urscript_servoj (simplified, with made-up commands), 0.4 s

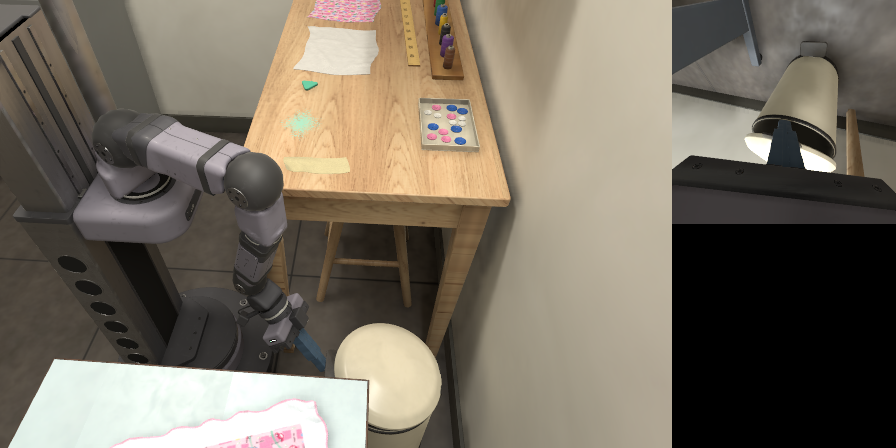R joints 26 78 120 1 -58 -20, 428 -181 385, 57 -29 -77, 18 96 -23, 0. Torso joints 553. Camera 502 -656 1382, -6 67 -74, 100 8 -1
servoj([0.4453, 1.3651, 2.0966, 0.0228, -1.0126, -0.3556])
rq_move(255)
set_torso([0.553])

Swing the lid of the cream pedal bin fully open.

servoj([0.4288, 1.0492, 2.2520, 0.0001, -0.8541, -0.3285])
